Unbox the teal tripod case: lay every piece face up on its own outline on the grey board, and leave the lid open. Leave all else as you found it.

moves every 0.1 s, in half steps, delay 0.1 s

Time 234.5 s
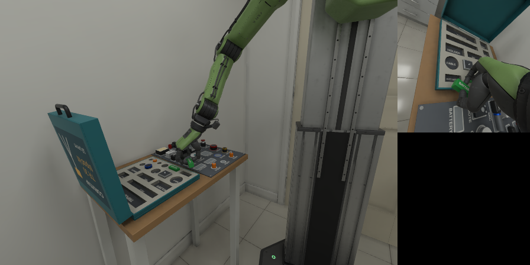C517 R489580413508599513404512474007t518531607i518562608m507545562r490543556e536473453

R514500520504540502500
R514498522504540502500
R514500522504538504500
R516500522504538504500
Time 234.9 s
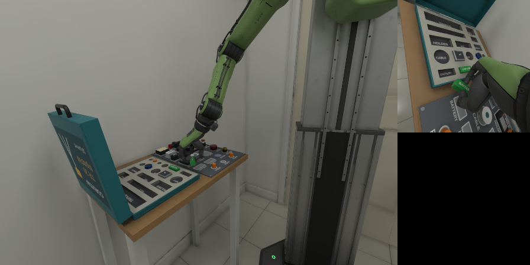C517 R492579418511599512401511502007t518531607i518562608m507545562r490543556e538474453

R516500520504538504500
R516502522503538506500
R514502522503538506500
R514502520503538508500
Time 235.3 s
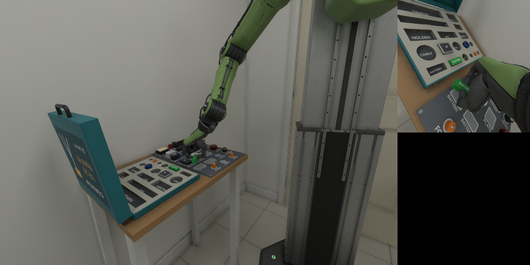C517 R495580422511599512405507530007t518531607i518562608m507545562r490543556e541476453

R514504520503538508500
R514510520503538508500
R509518513503534506500
R504522502503528506500
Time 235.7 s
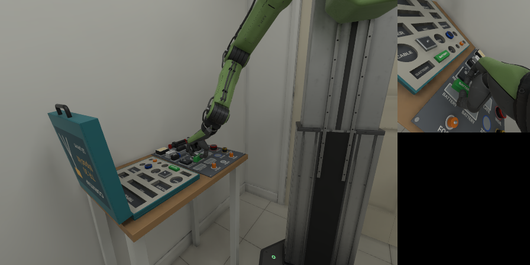C517 R498581427508599511417500555007t518531607i518562608m507545562r490543556e544480451

R502516500502518502500
hold
hold
hold
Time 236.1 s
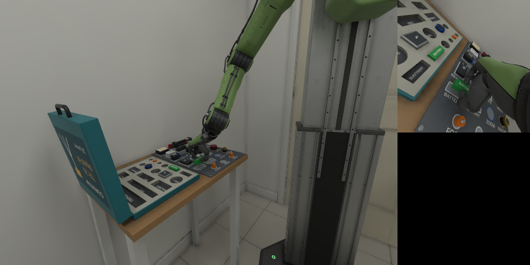C517 R498584427507599511426498567007t518531607i518562608m507545562r490543556e545484447

hold
R498508500t500515492i503485491
R498518500498500498500t500512493i503487492
R500520498t500510494i502489493
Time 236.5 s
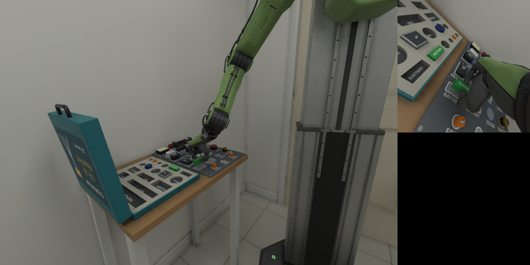C517 R498585427507599511425498566007t518531607i518562608m507545562r490543556e545485447

R500516498t501509495i501490494
R500512500500500498500t501508496i500491495
R500508500t500506497i500493496
Rt500502499i500497499
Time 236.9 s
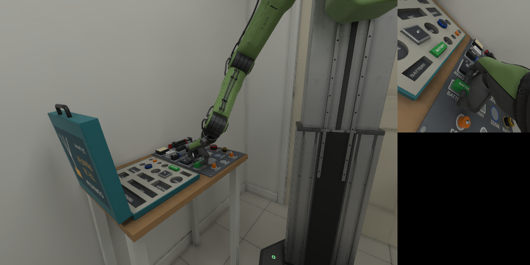C517 R498589427509599510425500567007t517531606i519562608m507545562r490543556e546487444

R500500500t500499500i501500500
Rt500498500i501502500
Rt500496500i501503500
Rt500495500i500504500
